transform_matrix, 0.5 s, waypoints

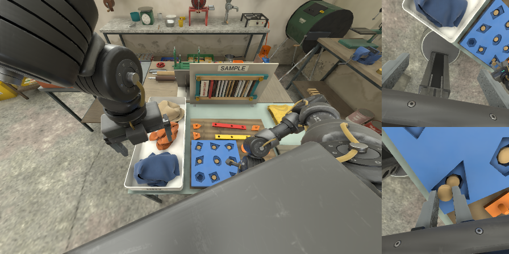R 185 -325 73, 0 1 -100, 78 -62 -1, 23. L 315 18 481, 0 0 -100, 0 -100 0, 110. Camera 116 -29 788, 54 -22 -81, -38 -93 0
right matrix: 0.622 0.783 0.002 0.185 0.783 -0.622 0.014 -0.325 0.012 -0.007 -1.000 0.073; gripper: 0.023
left matrix: 1.000 0.001 0.002 0.315 0.001 -1.000 0.002 0.018 0.002 -0.002 -1.000 0.481; gripper: 0.110

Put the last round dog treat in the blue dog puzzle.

right matrix: 0.619 0.786 0.002 0.257 0.786 -0.619 0.000 -0.188 0.001 0.002 -1.000 0.073; gripper: 0.021
left matrix: 1.000 -0.002 0.000 0.317 -0.002 -1.000 0.000 0.019 0.000 0.000 -1.000 0.480
